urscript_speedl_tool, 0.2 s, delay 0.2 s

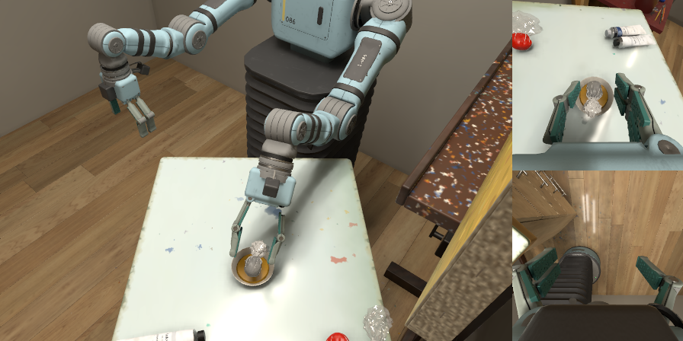R -327 634 774, 0 100 0, -77 0 64, 120. L -5 604 371, -25 71 -66, -97 -16 19, 58. Camera 1549, 0 73 69, 100 0 0

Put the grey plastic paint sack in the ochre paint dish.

speedl(in_tool([0.000, 0.000, 0.000, 0.00, 0.00, 0.00]), a=5) # right
rq_move(0) # right
speedl(in_tool([0.018, 0.003, -0.170, 0.00, -0.02, 0.02]), a=5) # left
rq_move(106) # left
